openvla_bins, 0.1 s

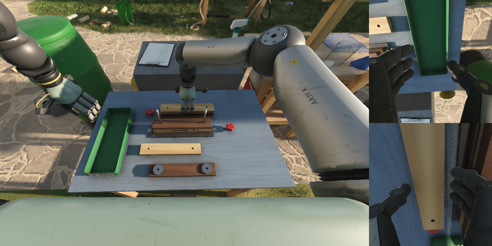R 14 -97 750, 0 55 83, 2 83 -55, 64, tips 0 -42 145, 23 40 147, 0 40 147, -23 40 146. L -375 -37 508, 0 55 83, -99 -13 8, 54, tips 0 37 145, 23 -35 147, 0 -35 147, -23 -35 147. Base. Head 0 56. Camera 655, 0 -56 -83

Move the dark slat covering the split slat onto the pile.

126 132 116 128 128 128 131 128 128 128 128 128 128 128 128 128 128 128 128 128 128 128 128 128 128 109 128 128 128 128 128 128 128 128 128 128 128 128 128 128 128 128 128
